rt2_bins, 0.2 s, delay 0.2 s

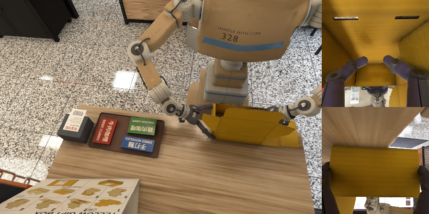R 436 -89 37, -7 85 -52, -100 -8 0, 126, tips 0 -78 143, 0 80 143. L 429 61 43, 5 -68 -73, 100 7 1, 26, tips 0 22 146, 0 -21 146. Base. Camera 866 -184 882, -48 -16 -86, -19 98 -8

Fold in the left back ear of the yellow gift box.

0 128 128 128 128 128 128 0 128 128 128 128 128 128 115 151 140 128 128 128 201 128 128 128 128 128 128 128 128 128
